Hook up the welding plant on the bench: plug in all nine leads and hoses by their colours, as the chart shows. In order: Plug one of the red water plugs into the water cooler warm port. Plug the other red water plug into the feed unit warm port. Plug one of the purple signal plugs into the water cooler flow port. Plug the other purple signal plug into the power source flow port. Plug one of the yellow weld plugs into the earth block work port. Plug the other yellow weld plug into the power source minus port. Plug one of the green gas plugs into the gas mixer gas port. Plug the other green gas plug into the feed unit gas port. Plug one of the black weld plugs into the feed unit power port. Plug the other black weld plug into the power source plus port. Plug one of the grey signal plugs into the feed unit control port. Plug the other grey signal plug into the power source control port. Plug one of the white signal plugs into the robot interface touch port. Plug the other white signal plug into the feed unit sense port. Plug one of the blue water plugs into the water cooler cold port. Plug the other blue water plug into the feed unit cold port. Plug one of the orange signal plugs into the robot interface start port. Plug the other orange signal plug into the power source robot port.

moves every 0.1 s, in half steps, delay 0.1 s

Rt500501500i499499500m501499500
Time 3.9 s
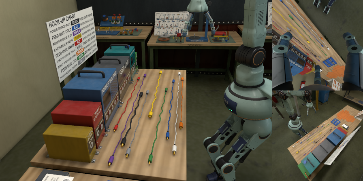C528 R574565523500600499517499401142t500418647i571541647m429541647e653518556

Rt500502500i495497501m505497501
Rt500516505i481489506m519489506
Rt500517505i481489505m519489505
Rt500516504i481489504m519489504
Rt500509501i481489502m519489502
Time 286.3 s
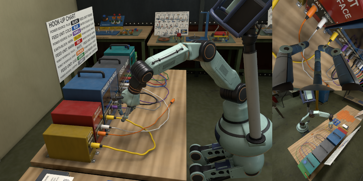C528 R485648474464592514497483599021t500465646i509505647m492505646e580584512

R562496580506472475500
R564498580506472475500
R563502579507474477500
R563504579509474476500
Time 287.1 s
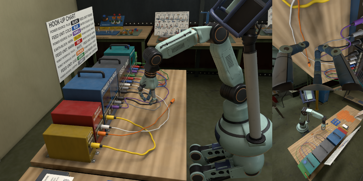C528 R516649512492598515449482584021t500465646i509505647m492505646e602569532

R564518576514474480500
R564520576514474480500
R563522574515474482500
R562524572518474483500
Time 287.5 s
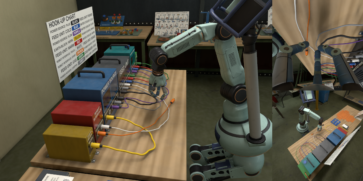C528 R528653527500597523433483572021t500465646i509505647m492505646e608567535

R565524573518474483500
R564526571516474484500
R558532566515478486500
R547538556514482489500
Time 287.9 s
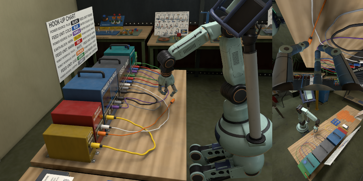C528 R544659545506593536417485553021t500465646i509505647m492505646e619564537

R527542533510488494500
R509540511505496497500
R501526502
hold
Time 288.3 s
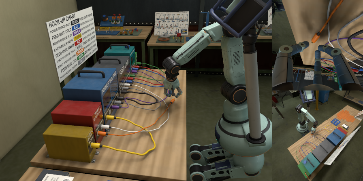C528 R550667551507590542412485546021t500465646i509505647m492505646e618564537

hold
hold
hold
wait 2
R494516501498500497500
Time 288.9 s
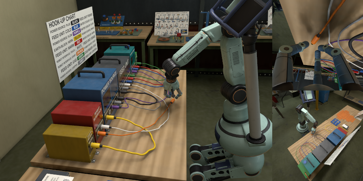C528 R550668551507590542413485546021t500465646i509505647m492505646e617565537

R488530500497502495500
R490536499498502497500
R496534500
R499528503
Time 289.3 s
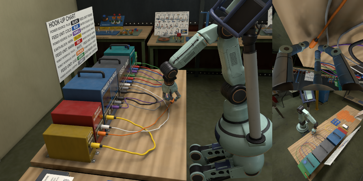C528 R548674551510591541413488547021t500465646i509505647m492505646e611566536

R500522500
hold
Rt500499501
Rt500498501
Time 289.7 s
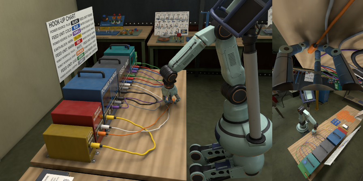C528 R548678551510591541412489547020t500466646i509505647m492505646e609567536

Rt500497501
Rt500504501i495497500m503498501
Rt500504500
Rt500505500m504498500
Rt500506500m504498499
Rt500505500
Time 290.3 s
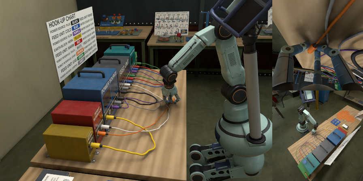C528 R548678551510591541413489547015t500468647i506503648m493504648e609567536

R498504501t500502500
Rt500510496i484491489m515492490
Rt500521491i471484477m527485478
R499500503t500529485i464480464m535481465
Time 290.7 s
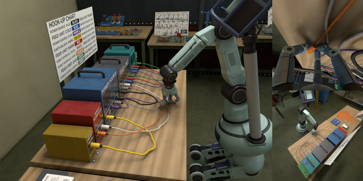C528 R548678551510591540413489547012t500471646i506502648m494502647e609567536

R498480501i465481465m534482467
R497458499500498500500t500525488i467482469m532484471
R489442490500490500500t500519492i473486478m526487480
R477436481500482500500
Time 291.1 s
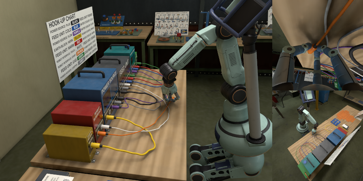C528 R548673551510591541412489547008t500473645i505501647m495501646e611566536

R465450472500474500500
R458466465500466500500t500522490i470484474m529485475
R454472462501464502500t500521491i471484475m528486476
R454472462501464502500t500519492i473485478m526487479
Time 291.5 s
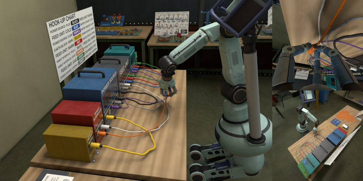C528 R539662544500591542404488525009t500473645i505502647m495501646e614565537

R455474464500464500500
R455474464500462500500
R457476463501462502500
R457478463499464503500
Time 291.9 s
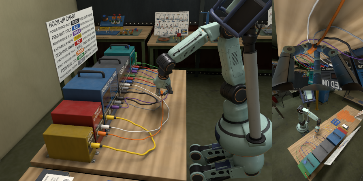C528 R529656536488591540401488497009t500473645i505502647m495501646e612566536

R455480464498464501500
R456482466500464500500
R458486465500462500500
R458490465499464503500
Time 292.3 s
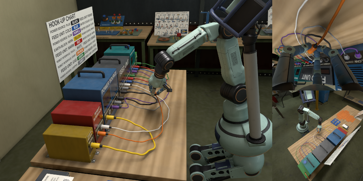C528 R520652528478591536404488473009t500473645i505502647m495501646e610566535

R456494466499464503500
R458496465500462500500t500520491i471485475m528486477
R458498465498462501500t500519492i473485477m526487479
R458502465498464501500
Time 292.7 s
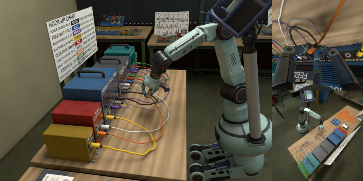C528 R509650519468591527418487445009t500473645i505502647m495501646e606568533

R457508467498464501500t500520491i471485475m528486477
R457510467498462501500t500519492i473485478m526487479
R460512468501464502500t500520491i471485475m528486477
R459512466499464503500t500523489i468483471m530484473
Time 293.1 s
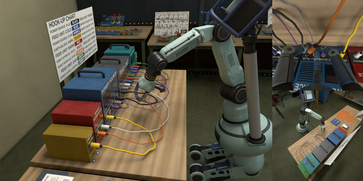C528 R500652511461591516436486424009t500473645i505502647m495501646e600570531

R459516466498464501500t500520491i471485475m528486477
R457516467498462501500t500523489i469483471m530485473
R458516469498464501500t500526487i466481467m533483469
R456516470498464501500t500527486i465481465m534482467
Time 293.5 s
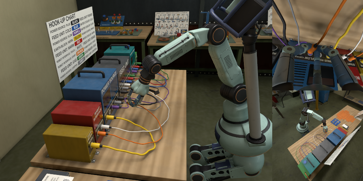C528 R490655503458590504460486409009t500473645i505502647m495501646e594573529

R454522474500466500500t500525488i467482469m532484471
R453528479500472500500t500520492i471485476m527486478
R457532491498484501500t500523490i469483472m530485474
R468530501t500519492i473485477m526487479
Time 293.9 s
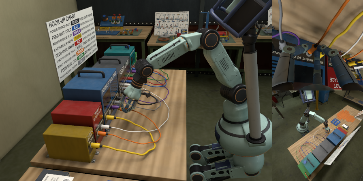C528 R481659498458591495480486403008t500473645i505502647m495501646e586577527

R483516503
hold
R501500502
hold
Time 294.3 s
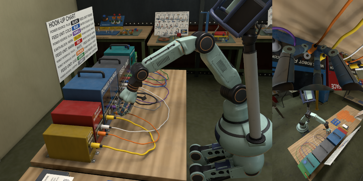C528 R477663498458590494482485403009t500473645i505502647m495501646e582580527

R500500500
hold
hold
R488496500501498502500
R476494503502496503500
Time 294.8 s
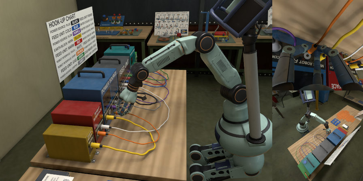C528 R477663498457590494482485403009t500473645i505502647m495501646e582580526

R476496503
R480498502
R485498502
R489500502
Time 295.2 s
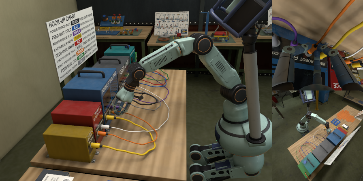C528 R472663499457590494484485402009t500473645i505502647m495501646e579583526

R494500501
Rt500520491i471485475m527486477
Rt500523489i468483471m530484473
Rt500526487i466481467m533483469
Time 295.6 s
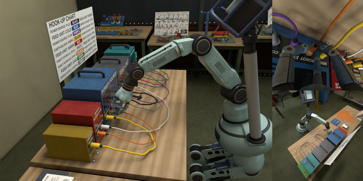C528 R471662499456590494484485402008t500473645i505502647m495501646e579583526

Rt500527486i465481465m534482467
R494500501
R488500503t500527487
R483500503
R483500503
R481500504499500503500
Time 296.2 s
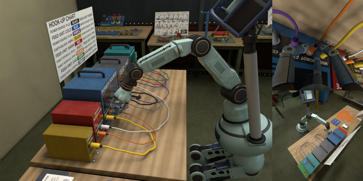C528 R469662499457590494484485402008t500474645i505501647m496501646e577584526

R479500503
hold
hold
R498500501
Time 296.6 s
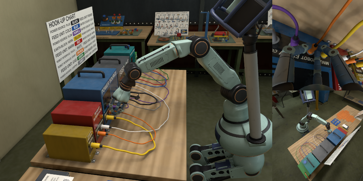C528 R468662499457590494483485403008t500474645i506501647m496501646e576585526

R506500499
R506500499
Rt500524488i467482469m531484471
Rt500525488i466481468m532483470
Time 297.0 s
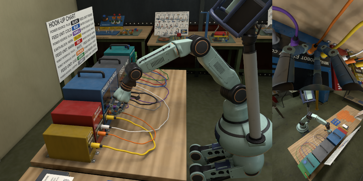C528 R468663499456589493484485402008t500474645i505502647m496501646e577584526

Rt500527486i465481465m533482467
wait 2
Rt500494500i496499496m501501498
Rt500490501i504503500m496504501
Rt500488500
Rt500492500
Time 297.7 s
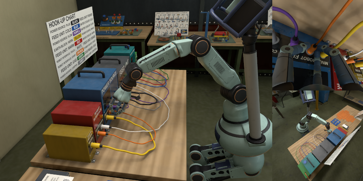C528 R469663499456589493484485402019t500465646i508504647m492504647e577584526

Rt500499500
R502500499t500503501
Rt500503501
Rt500501501
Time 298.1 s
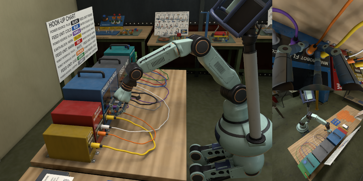C528 R469663499456589493484485402021t500464646i509504647m492505647e577584526

hold
hold
R506482499t500501500i521513500m479513500
R516462495t500489500i531519500m468518500
R534448491t500477500i538522500m462522500
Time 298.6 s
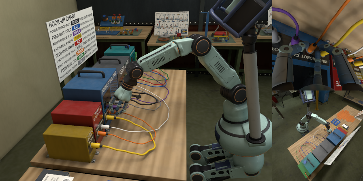C528 R470660499456589493484485402033t500465647i517510647m484510647e578583526

R554442489t500467500i538522499m462522499
R570442488t500464500i536521499m464521499
R578444486t500476500
R584446485
